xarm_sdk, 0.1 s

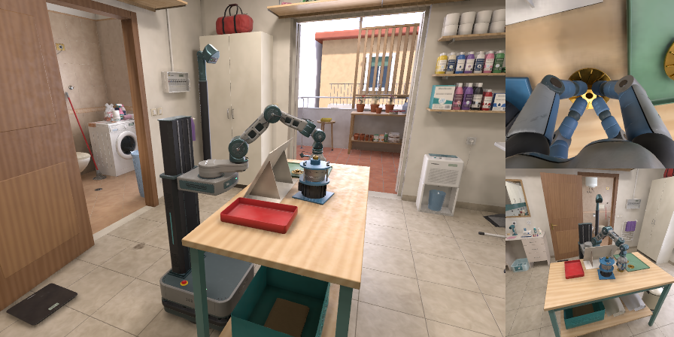R 628 242 31, 0 0 -100, 83 56 0, 18, tips 0 -18 157, 18 0 157, 0 18 157, -19 0 157. Base. Camera 895 -1349 585, -37 88 -29, 92 39 -1
arm.set_servo_cartesian([627.8, 241.7, 30.7, 179.8, 0.1, 123.9])
arm.set_gripper_position(93)
arm.move_thumb(0.0, -18.4, 157.0)
arm.move_index(17.7, 0.0, 157.1)
arm.move_middle(0.0, 18.3, 157.3)
arm.move_ring(-19.0, 0.0, 157.3)
base.move(0.0, 0.0, 0.0)

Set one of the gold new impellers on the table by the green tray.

arm.set_servo_cartesian([627.8, 241.8, 30.6, 179.8, 0.1, 123.9])
arm.set_gripper_position(114)
arm.move_thumb(0.0, -21.2, 156.9)
arm.move_index(21.0, 0.0, 157.1)
arm.move_middle(0.0, 21.5, 157.3)
arm.move_ring(-22.3, 0.0, 157.4)
